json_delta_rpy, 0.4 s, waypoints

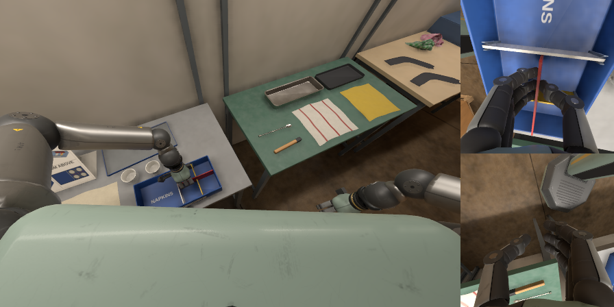R 229 -400 141, -4 14 -99, -33 93 15, 21, tips 0 -20 144, 23 19 146, 0 19 146, -23 19 147. L 358 226 69, -11 -6 -99, 88 46 -12, 0, tips 0 10 144, 23 -5 146, 0 -5 146, -23 -6 146. Base. Camera 118 1 823, 47 2 -88, 3 -100 0

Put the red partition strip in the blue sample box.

{"right": {"position": {"x": -0.1, "y": 0.0, "z": 0.0}, "thumb": {"thumb_x": 0.0, "thumb_y": -0.4, "thumb_z": 0.1}, "index": {"index_x": 0.0, "index_y": -0.8, "index_z": 0.0}, "middle": {"middle_x": 0.0, "middle_y": 0.1, "middle_z": -0.1}, "ring": {"ring_x": 0.0, "ring_y": -0.1, "ring_z": 0.0}}, "left": {"position": {"x": 0.0, "y": 0.1, "z": -21.6}, "rotation": {"roll": 0.0, "pitch": -0.1, "yaw": 0.0}, "thumb": {"thumb_x": 0.0, "thumb_y": -28.0, "thumb_z": -17.0}, "index": {"index_x": 0.0, "index_y": 16.4, "index_z": -8.4}, "middle": {"middle_x": 0.0, "middle_y": 19.0, "middle_z": -10.0}, "ring": {"ring_x": 0.0, "ring_y": 16.8, "ring_z": -8.8}}}
